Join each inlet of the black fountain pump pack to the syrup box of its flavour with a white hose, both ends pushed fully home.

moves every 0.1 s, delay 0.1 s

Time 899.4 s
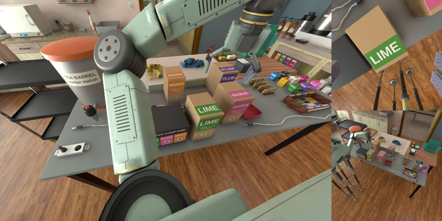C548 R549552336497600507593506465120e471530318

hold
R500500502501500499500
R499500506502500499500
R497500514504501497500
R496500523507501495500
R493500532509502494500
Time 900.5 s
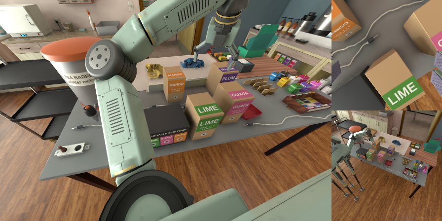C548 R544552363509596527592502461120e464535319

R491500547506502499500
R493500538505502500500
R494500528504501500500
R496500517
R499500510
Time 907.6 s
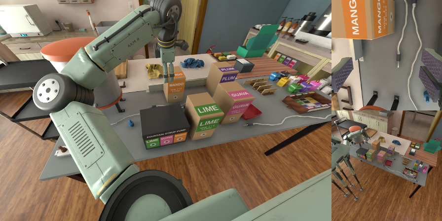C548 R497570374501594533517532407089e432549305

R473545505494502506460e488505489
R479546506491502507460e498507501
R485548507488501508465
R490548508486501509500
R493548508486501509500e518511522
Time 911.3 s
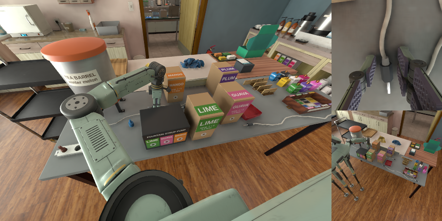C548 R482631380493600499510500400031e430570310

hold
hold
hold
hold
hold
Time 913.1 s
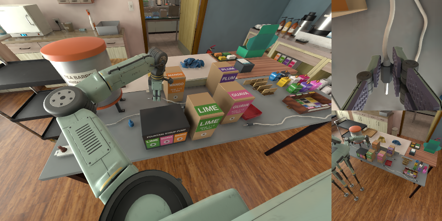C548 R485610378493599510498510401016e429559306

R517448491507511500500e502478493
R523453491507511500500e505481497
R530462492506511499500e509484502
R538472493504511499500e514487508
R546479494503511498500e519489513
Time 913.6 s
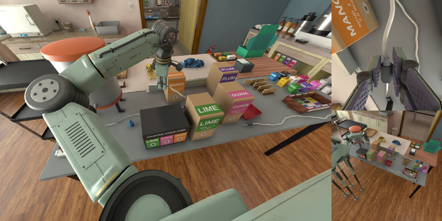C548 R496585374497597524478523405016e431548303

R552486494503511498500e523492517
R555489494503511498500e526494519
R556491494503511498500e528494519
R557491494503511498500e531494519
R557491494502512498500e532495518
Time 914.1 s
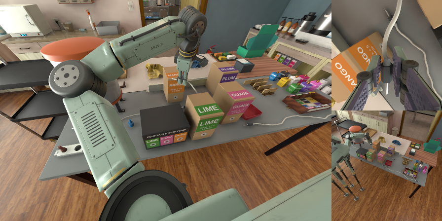C548 R523577370505596529460528413016e443544312

R556491494502511497500e533498518
R555492493502511497500e535509522
R552495490502511498500e534511520
R547500483502511499500
R538505476501511500500
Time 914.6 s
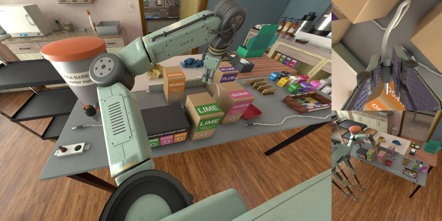C548 R552572367514594530444533424016e462544323

R528512466500511501500
R522519459499511502500e509503504
R517523456498510503500e508503504
R516526453497511504500e510504505
R517528456498511504500
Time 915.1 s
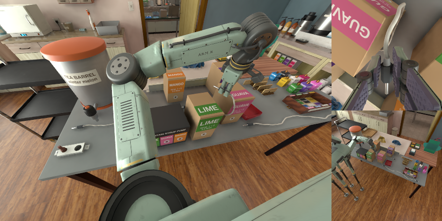C548 R567580349517595527430531436016e470546326

R520530460498510505500
R525533465498510506500
R529535471499510506500
R533538475499510506500e542508506
R535539477500511507500e547508504
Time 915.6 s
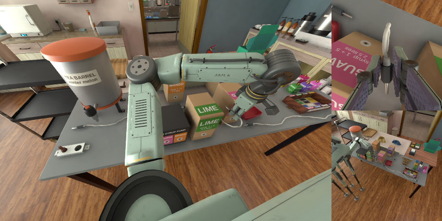C548 R579596329512597522416522450016e483549330

R534538481500511507500e546511503
R530537484500510507500e543513501
R523533492500510507500
R517529499500510507500
R509521506501508507500
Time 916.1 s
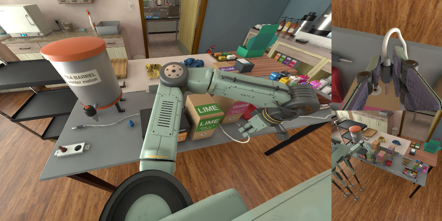C548 R595616320502598520406509466016e507555331

R502514510501506506500
R499509509501504504500
R499505507501503502500
R500502503
hold
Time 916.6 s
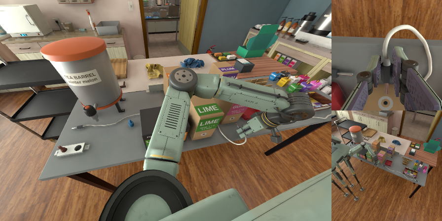C548 R597623324495597522403500477016e512558331

hold
R498501508500500500505
R496503516e495499501
R496503518
R497501515500499500500
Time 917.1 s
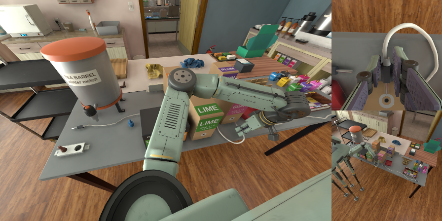C548 R597624327495597522403500477017e511559331

R497500513
R497499512
R498495507
R499492504
R499492506
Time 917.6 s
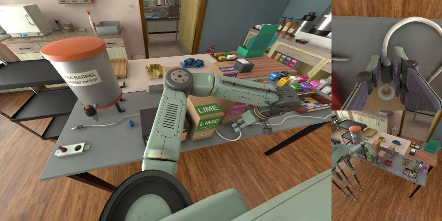C548 R595624333495598521403500476017e509559332

R499496507
R498499510
R497499514
R497499515
R497499516
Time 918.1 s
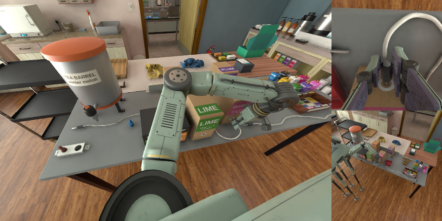C548 R595622336495598521403500477017e508559332

R497500514
R497500511
hold
hold
R498501508501500504490e506496498
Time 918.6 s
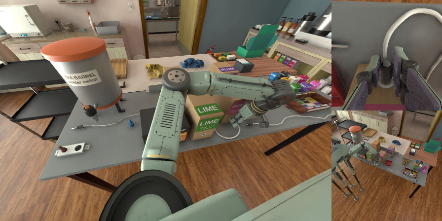C548 R594622338495598520403500477017e507559333

R498501509501500506500e510495497
R497501509503499499500e495497500
R497500510504499491500e480499503
R497500510502500498500
R498500510500500507500
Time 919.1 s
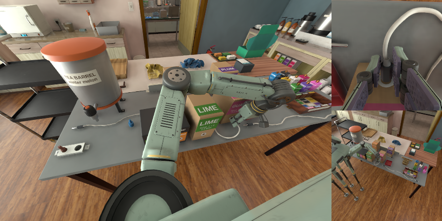C548 R594622339497598521403502477016e505558332

R498501510502499503500
R497501510504500493500
R496500510503500494500
R497500509501499502500
R498500509501499505500
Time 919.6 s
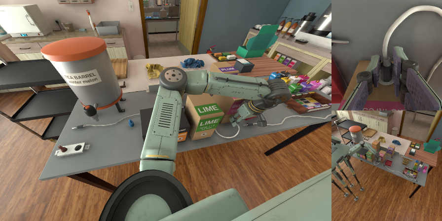C548 R594622340499598521403504477016e504559333

hold
hold
R498500504
R499500500
R499500499
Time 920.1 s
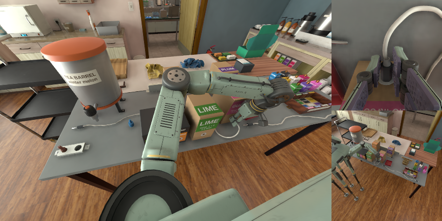C548 R594622340495598520403500477016e506559332

R499500499
hold
hold
R499500500501500501514
R499500501
hold
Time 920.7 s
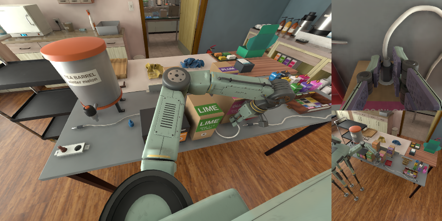C548 R594622340495598521403500477018e507559332

hold
hold
hold
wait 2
R500497499
R501494497500500499500
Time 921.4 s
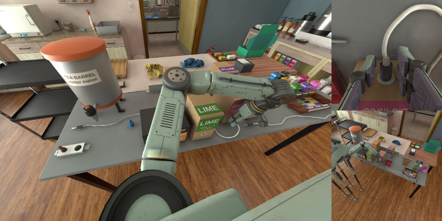C548 R594622340494597522403500477030e507558332

R501488494500502498500e498490498
R502483490500504498500
R501476487500506497500
R499470485501509496500
R494463486501512495500
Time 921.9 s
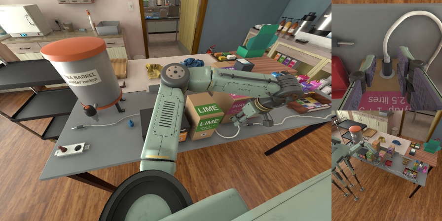C548 R594615336499597522402503482030e505554331

R491459487501514494500e475484497
R486456492502516495500e470483496
R482456497502517496500e469487496
R478458503502516497500
R476463509502516499500
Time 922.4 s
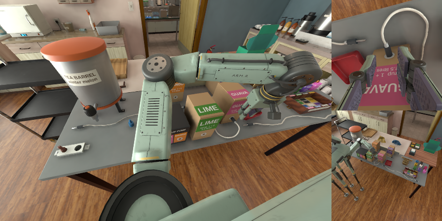C548 R589593330514596524401512508030e492547330

R474473517503516501500
R472481526504516502500
R469489534504516504500e472505497
R469495539504516506500e475505497
R468498542505515507500e477507497
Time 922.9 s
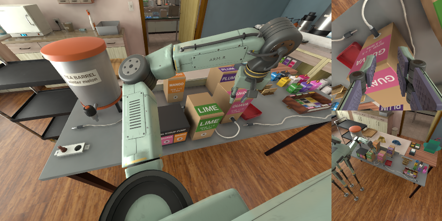C548 R574579341520595524408510538030e475547328

R467499544505515507500e479508497
R467499543505515506500e481508497
R467499543505516506500e482507497
R468503540504516506500e483508497
R469508536504516506500e483510497
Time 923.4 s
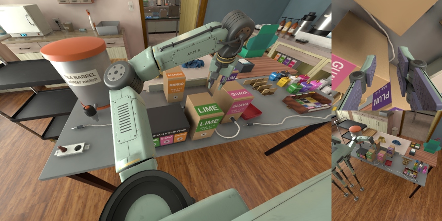C548 R557578364517595527422496563030e464552326

R470515529502516504500e481515497
R471523521500516503500
R472532513498517502500
R473539506496517501500
R474544502494517501500
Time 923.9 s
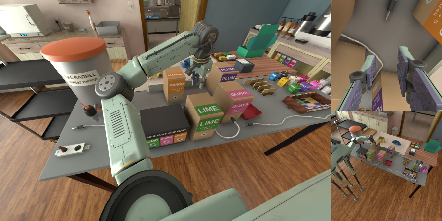C548 R541588377518596523445490583030e454561325

R476542500494516501500e481528493
R480536499495513501500e486522494
R484529499496510500500e491518496
R489520499497507500500e494512497
R493513500498505500500
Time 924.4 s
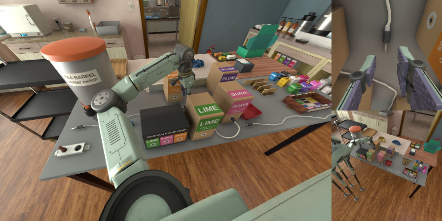C548 R529608377521597509468498595030e446575322

R497505500
hold
hold
hold
R500504500500500502500
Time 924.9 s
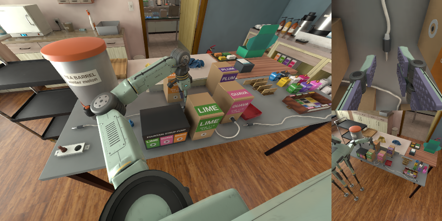C548 R527612377522597506473500596030e444577321

R500510500499500504500
R501520500498501506500
R501528501498501508500
R501532501498501509500
R500529500498500507500e509504505
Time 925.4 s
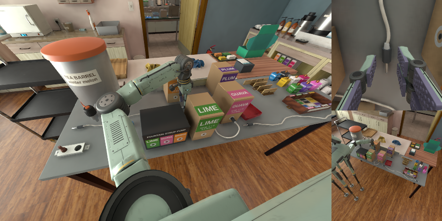C548 R527621378512599503474500597030e448579323

R500524500499500504500
R500518500500500502500
R500511500
R500506500
hold
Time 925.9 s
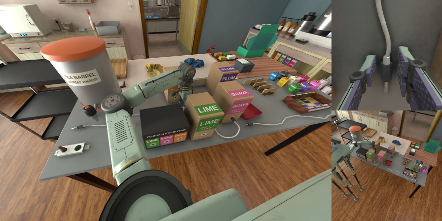C548 R527630378506600502474500597030e450582325

hold
R500502500500500500470
hold
hold
hold
hold
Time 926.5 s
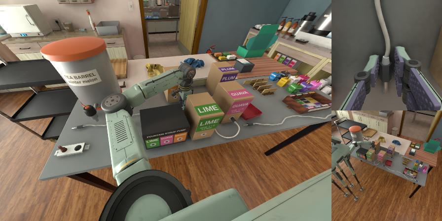C548 R527631378506600503474499597018e450581325

hold
hold
hold
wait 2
R500498499
R501493499
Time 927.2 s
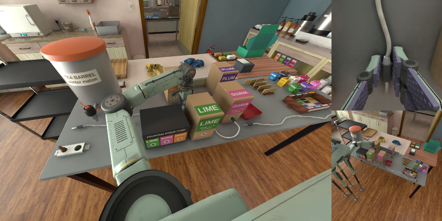C548 R527631378506600502474499597016e450582325

R502485502501498499500
R505477504503496499500
R510469509504494498500
R517464514505493498500e512478505
R525463520506492498500
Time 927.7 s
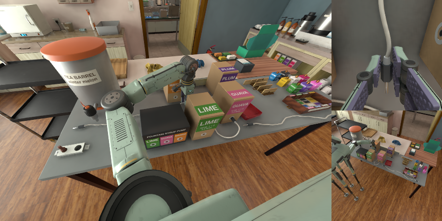C548 R530620380508599507468496595016e452578325

R530464524507490497500
R533465529507490496500
R532467532507490496500
R532467534507490496500e539478509
R531468536506490496500e542478507
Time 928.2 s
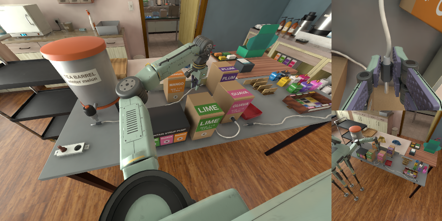C548 R546601394511598519451489587016e467567331

R530467539505490496500e546481504
R529470539505490496500e550483502
R527471539505490496500
R526471536505490496500
R525473527504490495500
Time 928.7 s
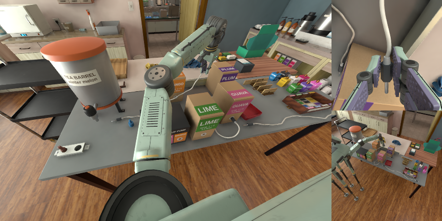C548 R561585414514595528436487576016e493557333

R522477515503490496500
R517483497502490496500
R513487480500491496500
R509493463498491496500e461499506
R507497451496491496500e457499504
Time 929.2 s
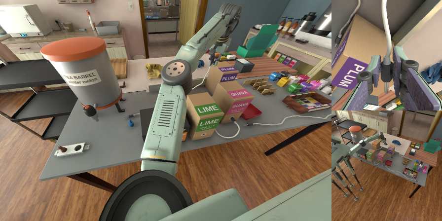C548 R571575414516593534423491563016e508551330

R506499443496491496500
R505498443495491496500
R505499443495491496500e476500500
R506499442495491496500e480500499
R506498442495491495500e482498498
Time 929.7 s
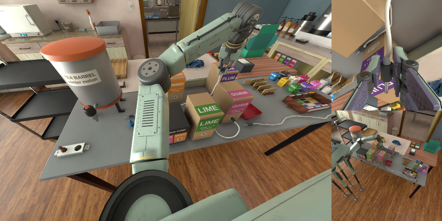C548 R575574385517593532413500549016e489551331

R506498442494491495500e486498498
R504500444494491496500e491499499
R503503444495491497500e493499499
R501507445495491498500e493499499
R498511446495491498500e493500499
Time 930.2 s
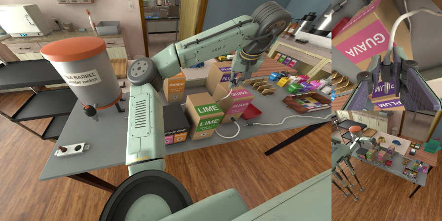C548 R577574355520594528406510533016e482550330

R494517447495491499500e492503500
R490523450495491500500e492504500
R488526450494490501500
R487528451494490501500
R485529453495490501500
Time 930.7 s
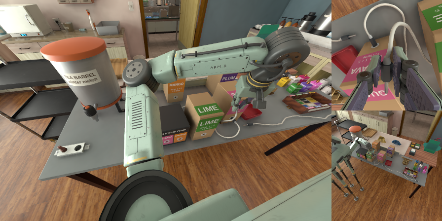C548 R574584328517596524402513515016e478551330

R484531455496490502500
R481533460496490503500
R478536465496490503500e495504500
R474539471497489504500e493504500
R473540477498489505500e494506501
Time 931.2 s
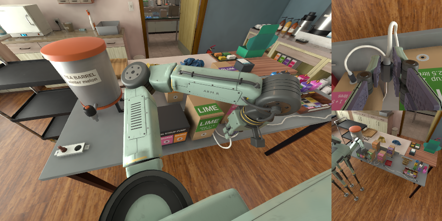C548 R564602307509597521401510496016e476553330

R475539484499490505500e496507501
R478536490499490505500
R483529495500491504500
R488523499501493504500
R494515502501495503500
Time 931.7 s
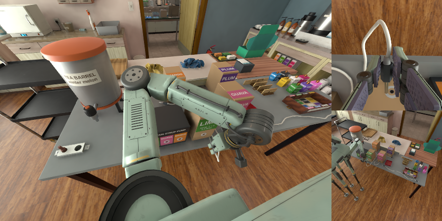C548 R552620301497598521402502478016e474557331

R497508503
R499504503
R500501502500499500500
hold
hold
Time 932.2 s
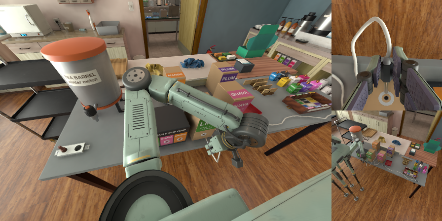C548 R551623302494598521403500474016e475558331

R499501502500500500505
R498502505
R497502509
R497501511
R497500511
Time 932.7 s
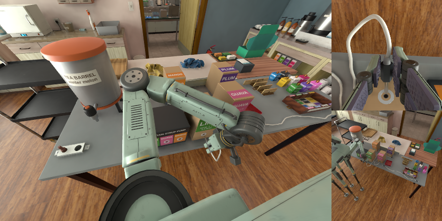C548 R550624305494598521403500474017e473559331

R497499511
R498496508
R499493504
R499494505
R499497507
